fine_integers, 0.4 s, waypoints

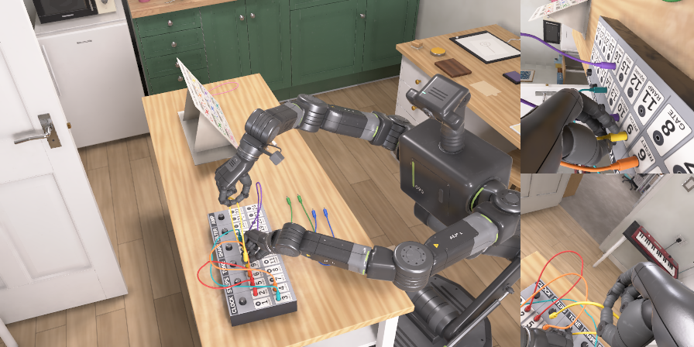R 682 -132 323, 0 0 -100, 100 -1 0, 0, tips 18 40 106, 19 52 108, 7 45 62, -10 43 56, -22 42 51. L 664 -139 83, 59 -18 -79, 28 96 -1, 0, tips 7 -42 123, 24 -56 126, 5 -50 125, -10 -43 56, -22 -42 51. Base. Camera 1051 780 1213, -34 -70 -63, -87 49 -6
68204,-13204,32302,-22328,-22041,-39,0,1789,3955,10645,1933,5165,10771,653,4531,6248,-1016,4293,5594,-2220,4206,5097,66373,-13902,8278,3425,24596,-1331,0,670,-4195,12285,2431,-5589,12589,492,-5012,12485,-1012,-4312,5584,-2210,-4188,5095,0,0,0

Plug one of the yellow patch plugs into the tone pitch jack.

68310,-13212,32219,-22329,-22044,-11,46,2059,6003,9157,2302,3294,9305,653,4464,6315,-1072,4230,5575,-2169,4175,5078,66560,-13559,7263,3471,24704,-1132,0,1673,-6043,11603,2164,-4345,12112,495,-4172,11988,-1042,-4252,5597,-2158,-4151,5093,-2,2,2
